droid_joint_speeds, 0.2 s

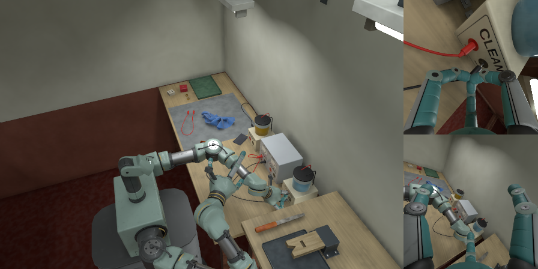R joints 90 42 -23 135 -126 87 -70, 394 -88 485, 61 79 -7, 79 -61 -1, 142, tips 0 -82 147, 71 41 147, -71 41 147. L joints 92 3 -103 73 -146 80 58, 686 -33 46, 63 1 -78, 78 0 63, 1, tips 0 6 129, 9 -4 133, -9 -4 133. Torso joints 252. Base. Camera 149 -752 1285, 16 73 -67, 96 -28 -8

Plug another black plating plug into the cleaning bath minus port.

[0.00, 0.00, 0.00, 0.00, 0.00, 0.00, 0.00, 0.00, 0.000, 0.000, 0.000, 0.000, 0.000, 0.000, 0.000, 0.000, 0.000, 0.00, 0.00, 0.00, 0.01, 0.00, 0.00, 0.00, 1.00, 0.000, 0.000, 0.000, 0.000, 0.000, 0.000, 0.000, 0.000, 0.000, 0.000, 0.000, 0.000, 0.00]
